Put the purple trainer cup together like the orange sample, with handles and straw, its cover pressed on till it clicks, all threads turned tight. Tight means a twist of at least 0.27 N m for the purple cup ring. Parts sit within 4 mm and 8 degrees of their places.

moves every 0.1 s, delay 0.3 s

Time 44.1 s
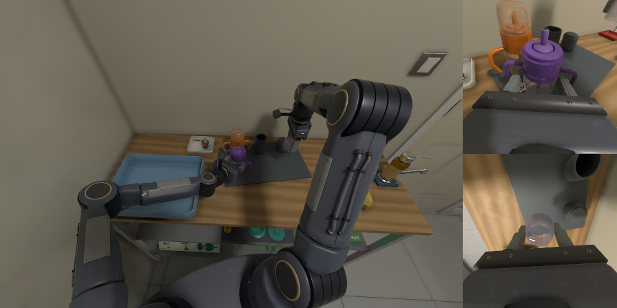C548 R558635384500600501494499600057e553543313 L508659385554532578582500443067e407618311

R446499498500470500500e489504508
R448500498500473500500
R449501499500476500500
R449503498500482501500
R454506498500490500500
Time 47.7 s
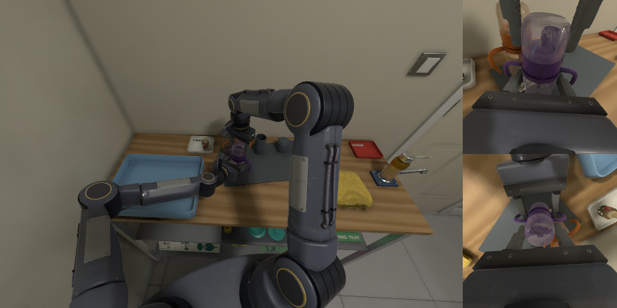C548 R507643384500600500419500558060e538548321 L508659385554532578582500443067e407618312

R500497499
R500495498
hold
R500496498
hold
R500497499
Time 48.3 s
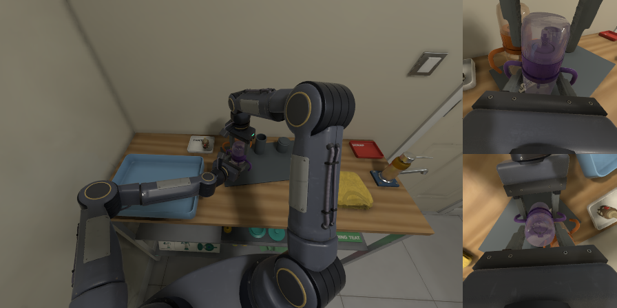C548 R507642383500600500419500558060e538547320 L508659385554532578582500443067e407618311

hold
hold
R500499499
R500501499500499500512 L500502499500500500511
L500501499
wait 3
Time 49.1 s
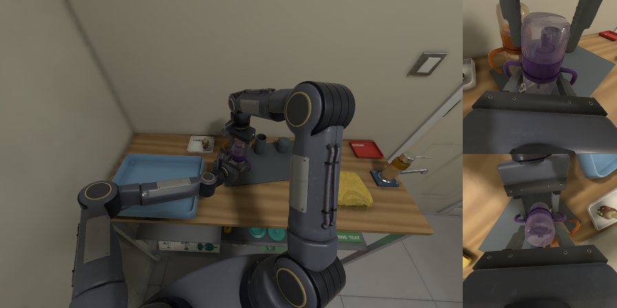C548 R507643383500600500418500558060e538548320 L508659385554532578583500443067e407618311

hold
R500498498 L499499498
R500489498 L496497493
R500478499 L491494487
R502464500 L486490479
R507457500 L483488475e481485490
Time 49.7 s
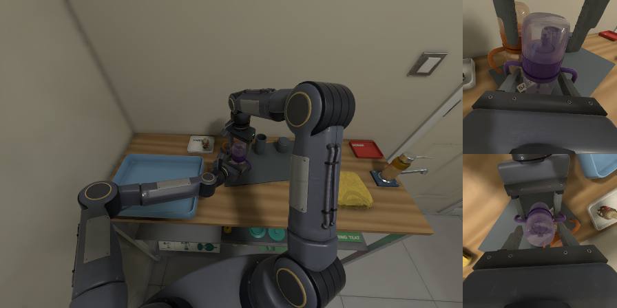C548 R507642383500600500418500558072e538547320 L508659385554532578582500443078e407618311

R521463502 L482487473e479484488
R534474504e506495497 L483487474e480487487
R533485505e514499497 L487488480e484491489
R524493503 L491492486e489494492
R513497502 L496495493e495497496
